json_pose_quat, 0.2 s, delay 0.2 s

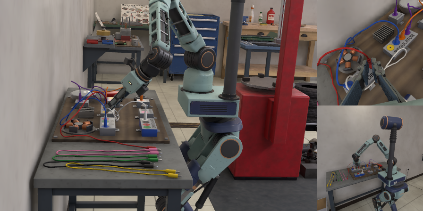R 419 314 94, 59 -34 -73, -51 -86 -1, 10. Base. Camera 440 2002 548, -12 -96 -25, -99 11 5
{"arm": {"position": [0.419, 0.314, 0.094], "rotation": [0.094, 0.897, -0.245, 0.355], "gripper": 0.010}, "base": [0.000, 0.000, 0.000]}

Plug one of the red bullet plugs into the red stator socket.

{"arm": {"position": [0.420, 0.313, 0.090], "gripper": 0.000}}
